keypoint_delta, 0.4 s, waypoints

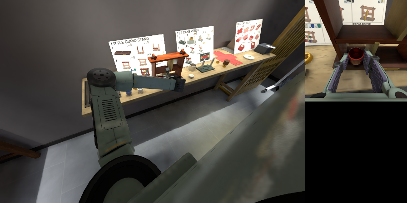R 64 469 625, -29 47 83, 94 0 33, 40. Base. Camera 1328, 0 76 65, 100 0 0

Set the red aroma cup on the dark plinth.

R495504512537499514464499488 B500500500
